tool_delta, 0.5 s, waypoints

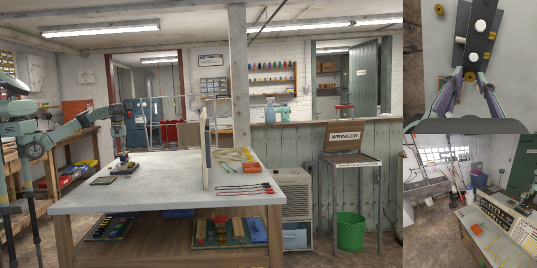R -497 318 1814, 0 100 0, 99 0 16, 30. Base. Camera 1316, -1 13 99, 100 6 0

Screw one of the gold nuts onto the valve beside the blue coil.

R500500499500500365500
